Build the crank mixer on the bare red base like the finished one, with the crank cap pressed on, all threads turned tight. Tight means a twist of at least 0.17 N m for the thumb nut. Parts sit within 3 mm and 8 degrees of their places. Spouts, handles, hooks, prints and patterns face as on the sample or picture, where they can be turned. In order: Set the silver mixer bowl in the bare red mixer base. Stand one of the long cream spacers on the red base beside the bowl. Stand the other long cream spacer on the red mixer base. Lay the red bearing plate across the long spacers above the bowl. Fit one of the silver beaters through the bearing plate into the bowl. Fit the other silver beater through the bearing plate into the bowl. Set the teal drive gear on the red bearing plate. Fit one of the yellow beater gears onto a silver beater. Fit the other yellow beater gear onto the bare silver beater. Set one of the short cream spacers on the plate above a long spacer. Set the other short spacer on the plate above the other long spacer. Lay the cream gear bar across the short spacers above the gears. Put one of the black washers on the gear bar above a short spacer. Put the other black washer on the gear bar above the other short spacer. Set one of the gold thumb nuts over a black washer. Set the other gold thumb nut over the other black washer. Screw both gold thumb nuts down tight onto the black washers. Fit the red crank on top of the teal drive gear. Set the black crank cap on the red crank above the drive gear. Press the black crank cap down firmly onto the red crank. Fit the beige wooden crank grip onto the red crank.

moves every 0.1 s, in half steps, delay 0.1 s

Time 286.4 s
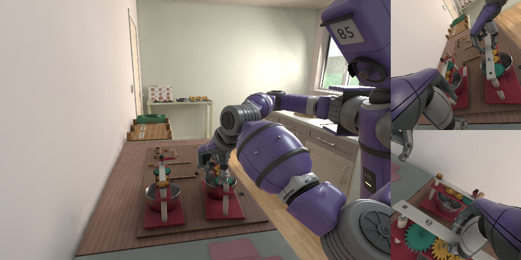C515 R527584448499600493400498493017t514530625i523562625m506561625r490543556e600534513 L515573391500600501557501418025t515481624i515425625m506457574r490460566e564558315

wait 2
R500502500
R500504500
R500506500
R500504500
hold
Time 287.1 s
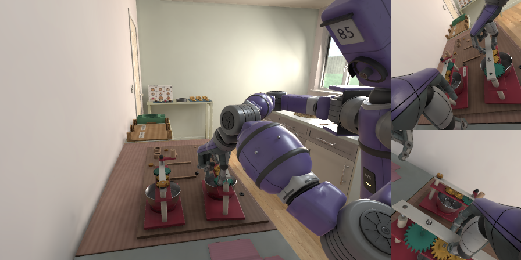C515 R527585448499600493400498493017t514530625i523562625m506561625r490543556e600535513 L515573391500600501557501418025t515481624i515425625m506457574r490460566e564558315

R502500501
hold
hold
R500500500
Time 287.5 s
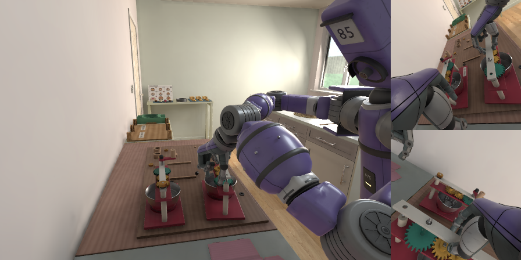C515 R528586448499600493400498493017t514530625i523562625m506561625r490543556e600535513 L515573391500600501557501418025t515481624i515425625m506457574r490460566e564558315

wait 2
R499502502
R499506502498500499500
R500508500
R500506500
hold
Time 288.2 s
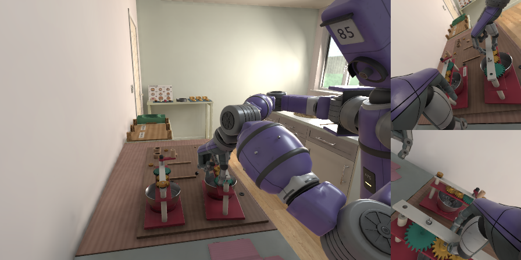C515 R527587448499600492400499493017t514530625i523562625m506561625r490543556e600535513 L515573391500600501557501418025t515481624i515425625m506457574r490460566e564558315

hold
hold
R502504501
R503508499502500501500t502522493i499491497
hold
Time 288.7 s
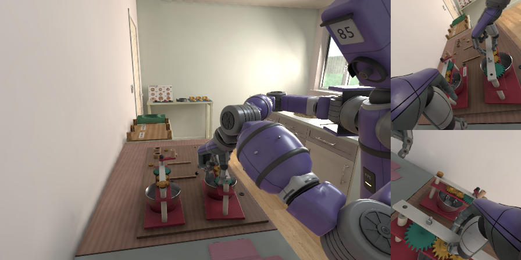C515 R528587448499600493400498493017t514530625i523562625m506561625r490543556e600536513 L515573391500600501557501418025t515481624i515425625m506457574r490460566e564558315

hold
R500500500
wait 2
R500506500
R498514499
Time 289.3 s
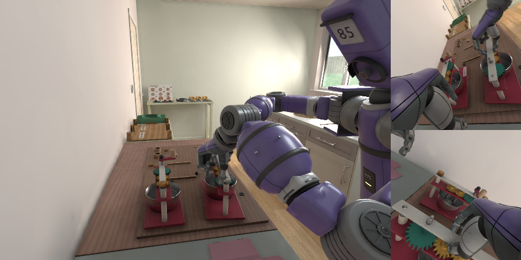C515 R528588448499600493400498493017t514529625i524562625m506561625r490543556e600536513 L515573391500600501557501418025t515481624i515425625m506457574r490460566e564557315

R497518501
R499518502
hold
hold
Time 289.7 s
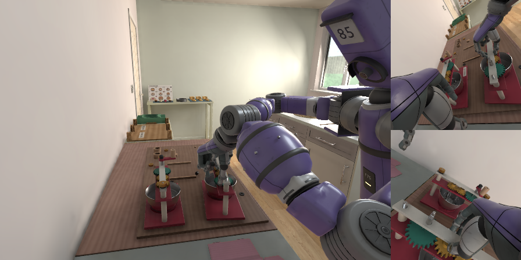C515 R528592448499600493400498493017t514529625i524562625m506561625r490543556e600537512 L515573391500600501557501418025t515481624i515425625m506457574r490460566e564558315

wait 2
R500500500t502517495i499493498m500490496
Rt501506499i500498500m500497499
Rt500499500i500501500m500501500
Ri500501500m500501500
